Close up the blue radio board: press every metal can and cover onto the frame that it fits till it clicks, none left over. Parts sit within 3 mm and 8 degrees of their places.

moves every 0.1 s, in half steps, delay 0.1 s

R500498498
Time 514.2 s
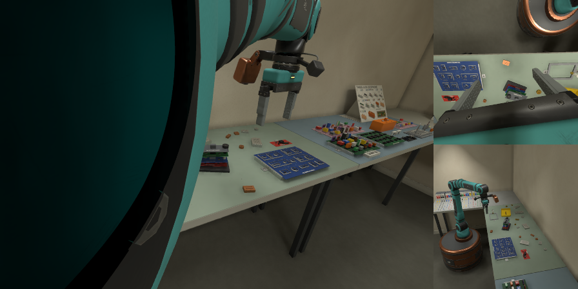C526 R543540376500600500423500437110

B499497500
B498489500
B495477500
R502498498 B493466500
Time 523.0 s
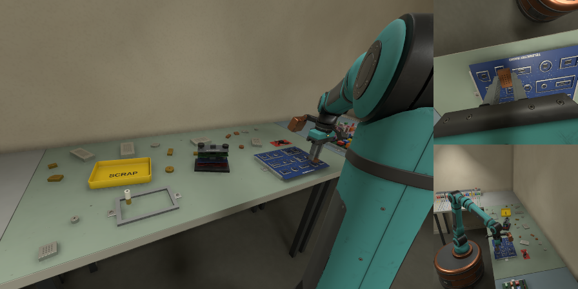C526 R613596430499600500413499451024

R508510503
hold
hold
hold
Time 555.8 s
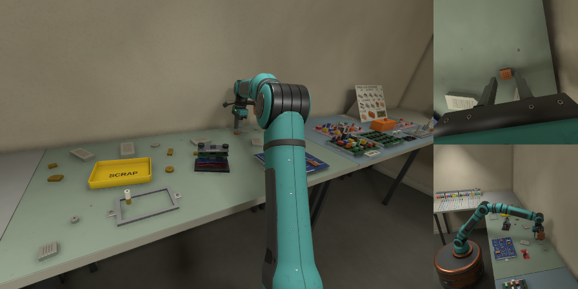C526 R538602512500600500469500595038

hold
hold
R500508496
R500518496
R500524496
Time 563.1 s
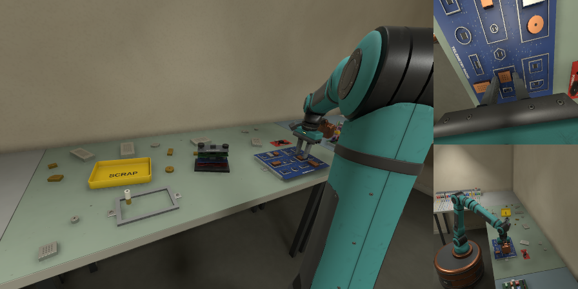C526 R604599443500600500454500589030

R438478590500518500500
R417490622500522500500
R405498641500526500500
R398498648500526500500
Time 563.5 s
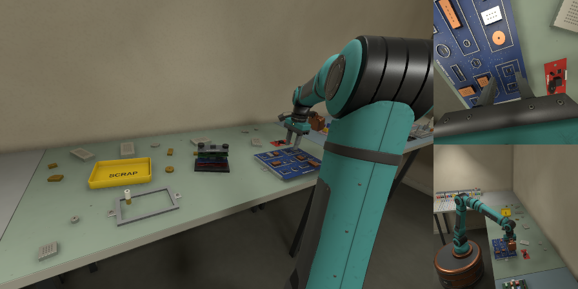C526 R595596458500600499463501593041

R398498650502528500500
R396498650502528502500
R396498652502528502500
R396498652502528502500
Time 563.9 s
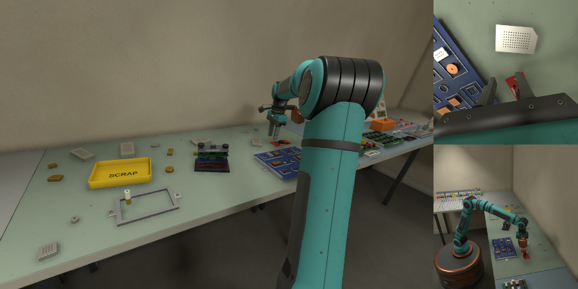C526 R576596486500600499479501598041

R396498652502526500500
R398498650502526500500
R403500643500526500500
R419512618500522502500
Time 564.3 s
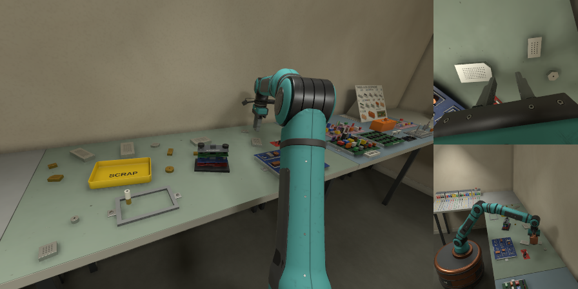C526 R562596508501600500492500600041

R441524588502516502500
R465532551502510500500
R483530524
R493520507
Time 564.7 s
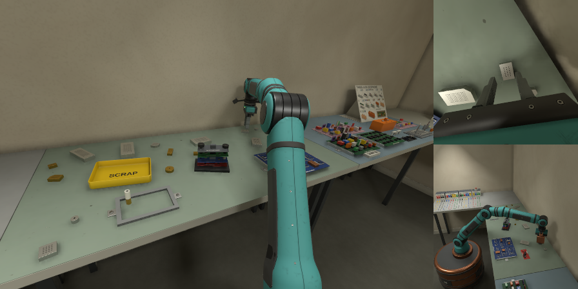C526 R552600522500600499501501600041

hold
hold
hold
R500498496
R500508496
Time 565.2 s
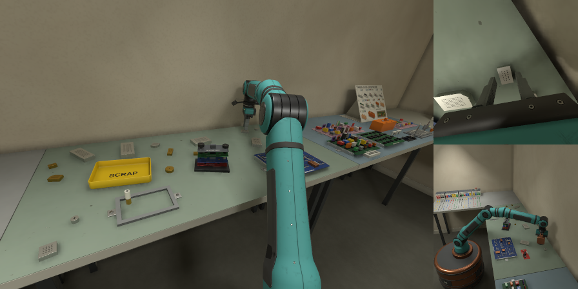C526 R552602523500600500502500600041

R500520496
R500524496
R500520498
R500510498
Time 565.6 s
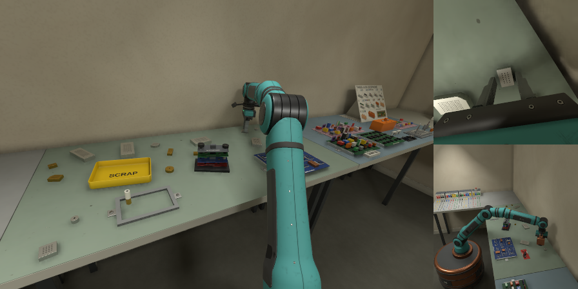C526 R552606523500600500502500600041

hold
hold
R500496498500500500460
hold
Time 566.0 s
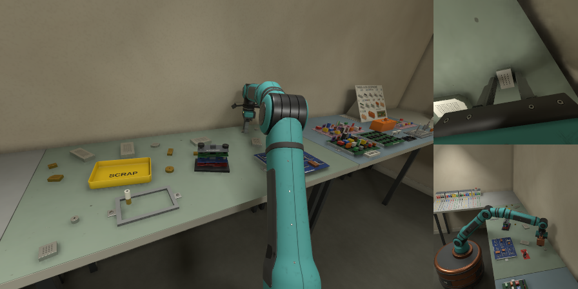C526 R552607523500600500502500600041

hold
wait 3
R498486496
R500472496
R501448488
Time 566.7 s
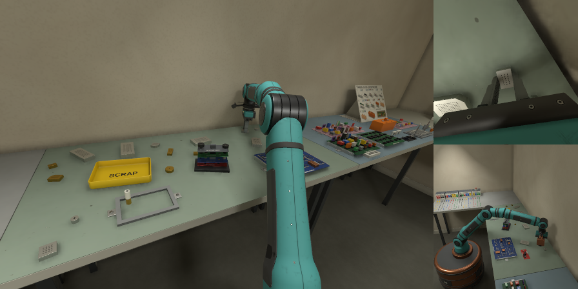C526 R552606523500600500502500600028

R505432474500496500500
R514436439500492500500
R522452402500488500500
R532472369500484500500
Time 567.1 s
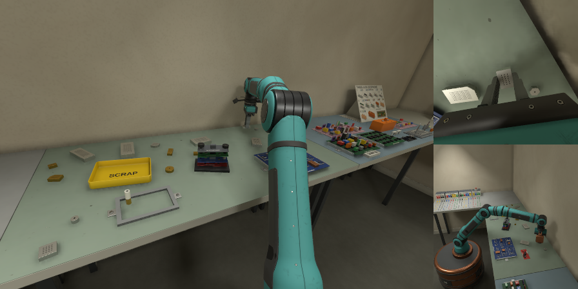C526 R554597515500600500498500600028

R536484347500480500500
R539494337500478500500
R540496333500478500500
R538496333500478500500
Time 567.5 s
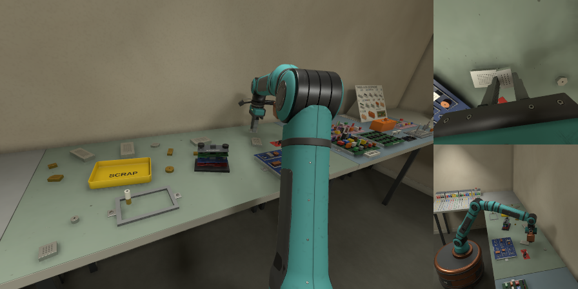C526 R560595490500600500487500599028

R538496333500480500500
R540496333500480500500
R540496331498480500500
R540496331498478500500
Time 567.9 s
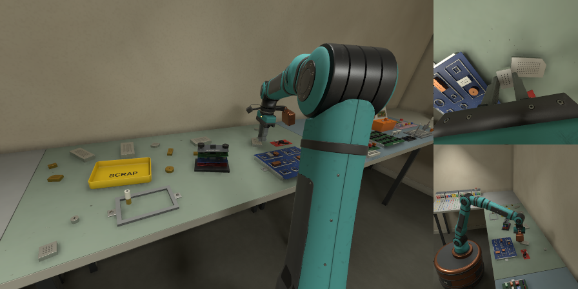C526 R565595467500600501477499597028

R540498333498478500500
R538498333500478500500
R538498333500478498500
R537496337500480498500
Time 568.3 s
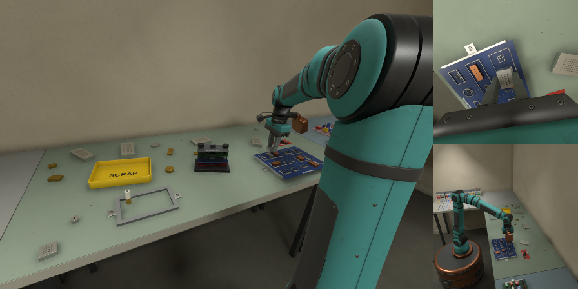C526 R571595440499600500465500594028

R536498347498480498500
R529502374498484500500
R521508410498488500500
R512514447
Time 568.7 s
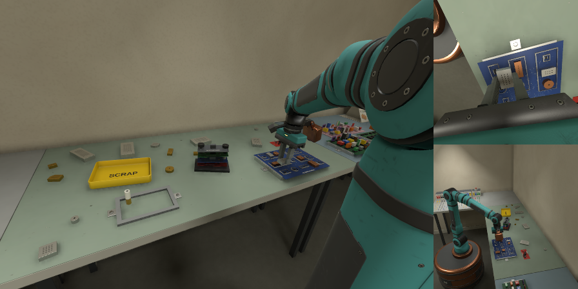C526 R577596416500600500455500589028

R505514474
hold
R500504496
hold
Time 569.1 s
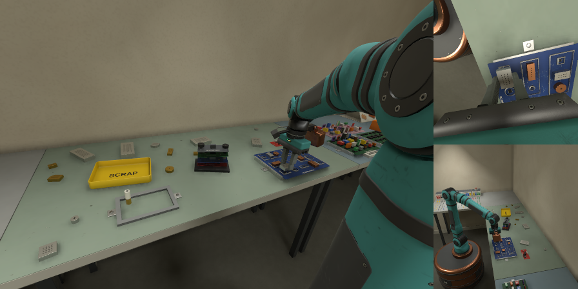C526 R578598413500600499454501589028

hold
hold
R500504498
R502512498
R502516498
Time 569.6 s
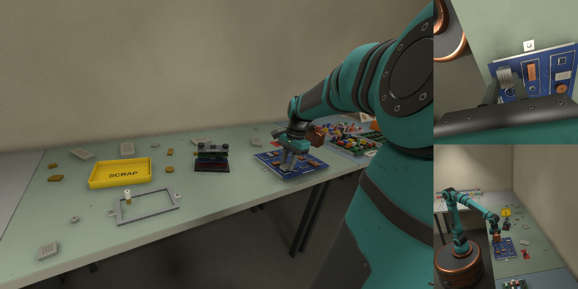C526 R578598413500600499454501589028

R500518498
R500518498
R500518498
R500522498
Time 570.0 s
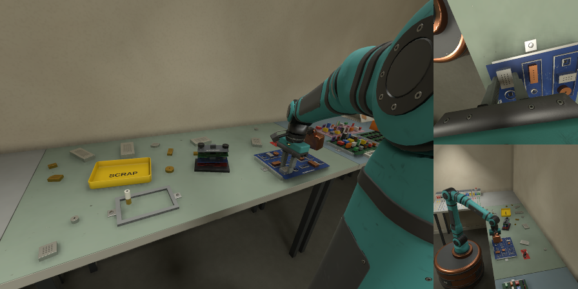C526 R578602413500600499454501589028

R500526498
R500524498
hold
R500512498
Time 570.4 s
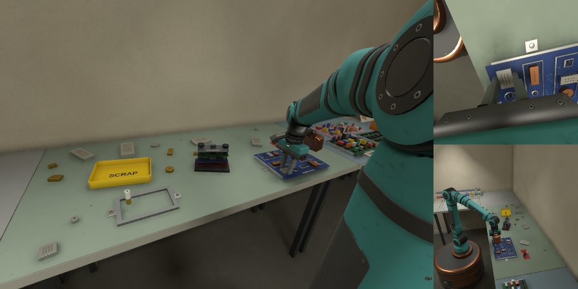C526 R578603413500600500454500589028

R500502498
R500500498
hold
hold
hold
R500498498500500500500
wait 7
R500498498500500500510
R500498498500500500506
hold
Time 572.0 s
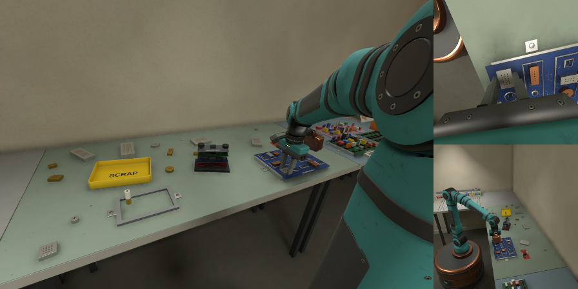C526 R578603413500600500454500589034

hold
R500494496
R500490498
R498478498
R488452501500496500500
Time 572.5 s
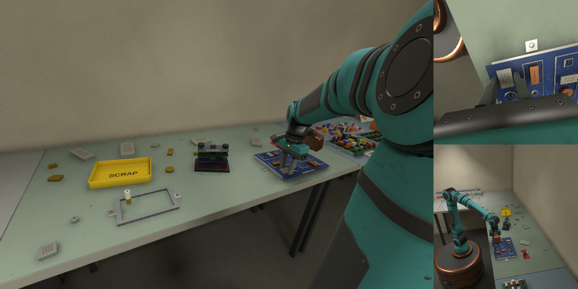C526 R578602413500600500454500589034

R471424507500488500497
R432400519500474500500
R392388533500458500500
R357392543500446502500
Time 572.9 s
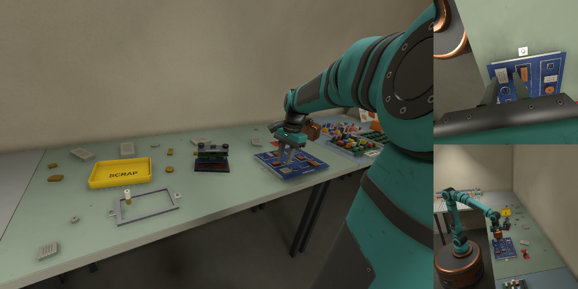C526 R569588416501600500444501583031

R336408551500438502500
R325436554500434502500
R319464556500432502500
R319484556500432502500
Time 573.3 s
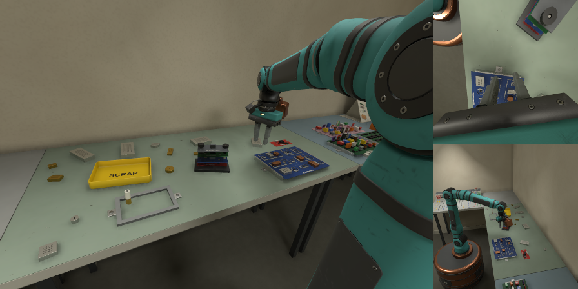C526 R546577423501600499421501562031

R317494555502432502500
R317500555502432502500
R319508554500430502500
R321528554500432502500
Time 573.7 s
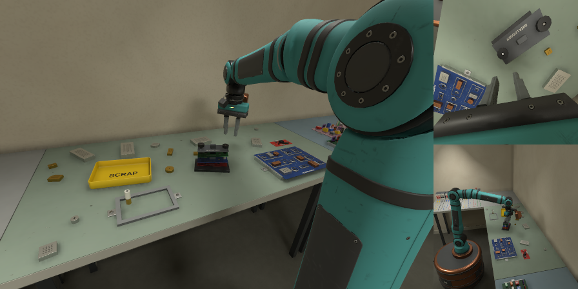C526 R514576434501600500403501523031

R330552553500436502500
R357582543500446502500
R392602531500460502500
R436608517500476502500
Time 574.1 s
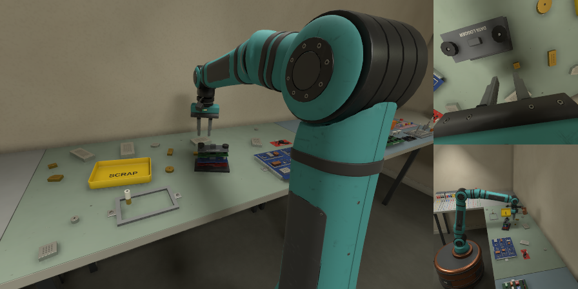C526 R490587442501600499400501491031

R467600507502488504500
R488576501
R496548500502498502500
R500524498
